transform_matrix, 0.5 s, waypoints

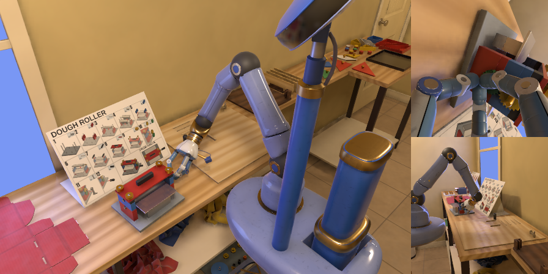R 403 213 53, -21 80 -57, 10 59 80, 1, tips 0 -9 143, 7 4 142, -7 4 142. Base. Camera -398 738 909, 62 -53 -58, -65 -76 -1
matrix: -0.973 0.105 -0.206 0.403 -0.106 0.592 0.799 0.213 0.205 0.799 -0.565 0.053; gripper: 0.001; thumb: 0.000 -0.009 0.143; index: 0.007 0.004 0.142; middle: -0.007 0.004 0.142
base: 0.000 0.000 0.000

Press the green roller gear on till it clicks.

matrix: -0.973 0.105 -0.206 0.403 -0.105 0.592 0.799 0.219 0.206 0.799 -0.565 0.053; gripper: 0.018; thumb: 0.000 -0.017 0.147; index: 0.015 0.009 0.147; middle: -0.015 0.009 0.147
